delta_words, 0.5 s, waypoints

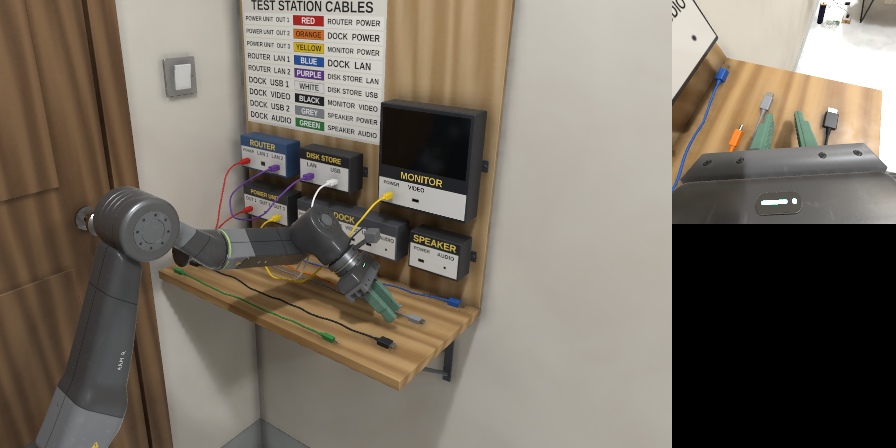R 112 591 1009, 68 71 -19, -29 1 -96, 30. Base. Camera 1426, 0 37 93, 100 0 0

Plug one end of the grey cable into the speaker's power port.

R right 39 up 4 away 17 cw 1 B500500500
